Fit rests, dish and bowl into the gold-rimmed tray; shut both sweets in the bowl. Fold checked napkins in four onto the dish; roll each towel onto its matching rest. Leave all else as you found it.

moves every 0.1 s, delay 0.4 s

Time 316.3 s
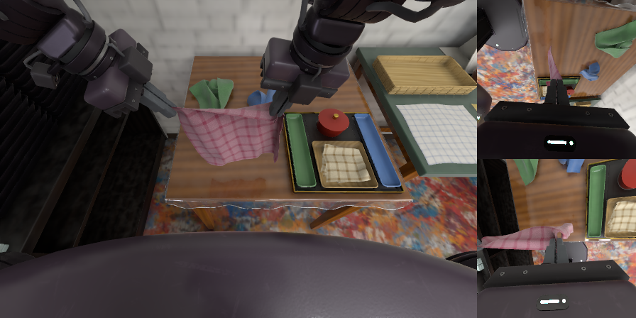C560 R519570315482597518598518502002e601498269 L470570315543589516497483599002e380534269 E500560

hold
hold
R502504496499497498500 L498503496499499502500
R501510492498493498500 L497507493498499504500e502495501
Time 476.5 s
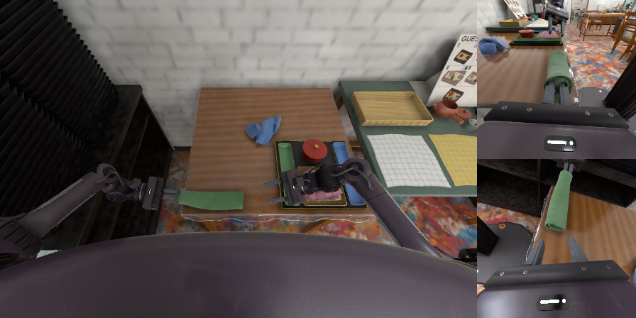C560 R525666307421562500478472593052e603611238 L451673308596527500498509400007e391599255 E500560

R494497498512489494500
R494497498511489493500
R494497498511488493500
R493498498510488493500
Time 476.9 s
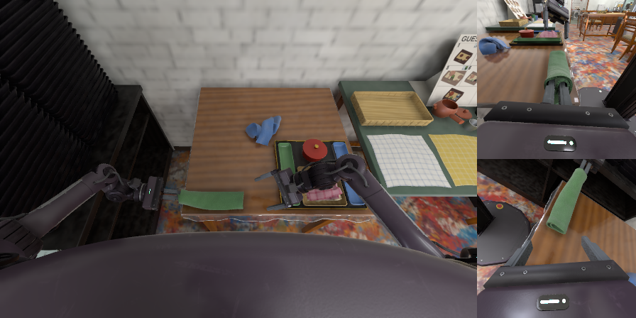C560 R522665307428570499459459581100e604610241 L451673308596527500498509400007e391599255 E500560

R489499498509488493500
R483499498509488492500
R478501497508489490500e489503524
R476502496508489489500e489500531
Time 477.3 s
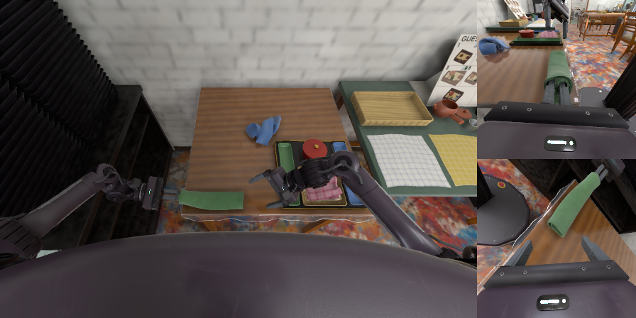C560 R519664306437578500439451563100e604610245 L451673308596527500498509400007e391599255 E500560

R475502497507488489500e486499535
R475501497506488489500e481498537
R476501497506488489500e478495540
R476501496506488490500e476492542
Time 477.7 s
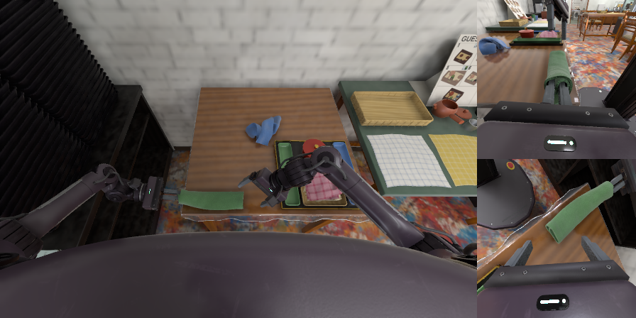C560 R511665306447585500425453547100e600611251 L451673308596527500498509400007e391599255 E500560

R475502496505487490500e471488544
R475502496504487489500e465485544
R475502497503487489500e460482542
R476504497503488488500e456479539
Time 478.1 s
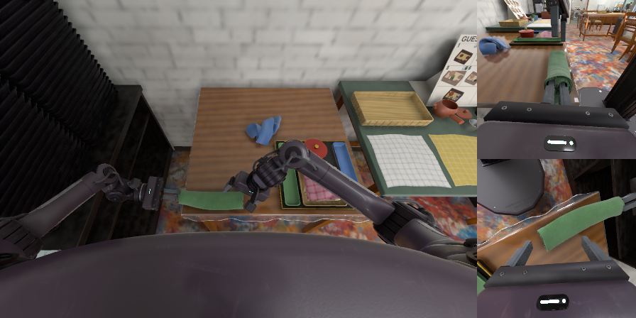C560 R500665304462592500411463527100e593610267 L451673308596527500498509400007e391599255 E500560

R477509497502492487500e450478533
R479516497500495486500e445479526
R483522497500498488500e450481517
R489524498501500491500e461489507
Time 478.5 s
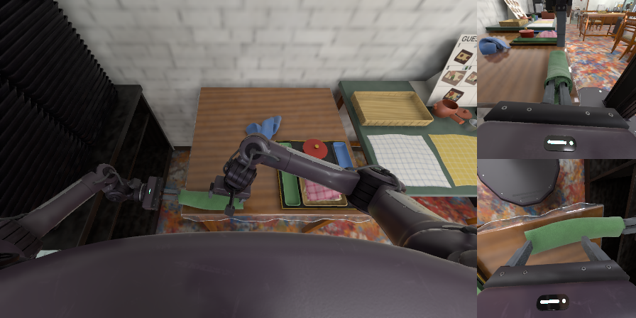C560 R489667303478598500403478507100e579603286 L451673308596527500498509400007e391599254 E500560

R495520499500500495500
R499515499
R501508499
hold
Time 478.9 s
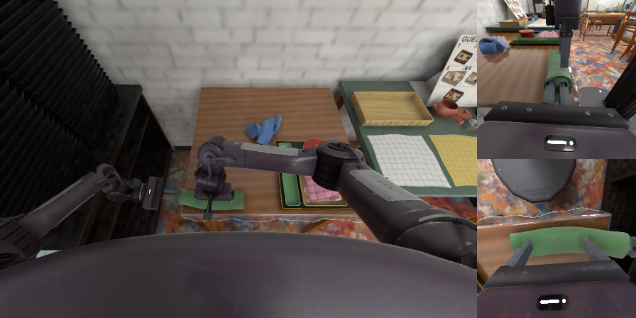C560 R481675302497600500400497500100e557595297 L451673308596527500498509400007e392599254 E500560

hold
hold
L498499499501500500500
L494499499502500500500
